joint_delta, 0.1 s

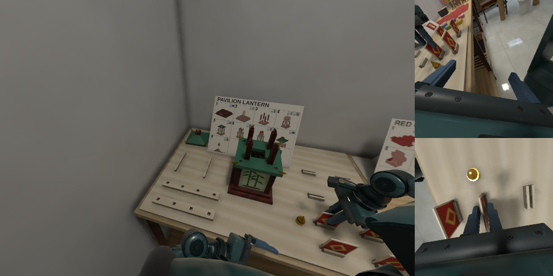R joints 71 110 -107 116 93 -49 -59, 233 -477 73, 11 18 -98, 86 -52 0, 17. L joints 13 7 -65 98 73 -59 78, 163 -195 59, -44 -81 -39, -60 58 -55, 110. Torso joints 428. Base. Camera 113 -22 588, 76 -20 -62, -26 -97 0

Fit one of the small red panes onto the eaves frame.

R499498498499497504502500 L500500500500500500499500
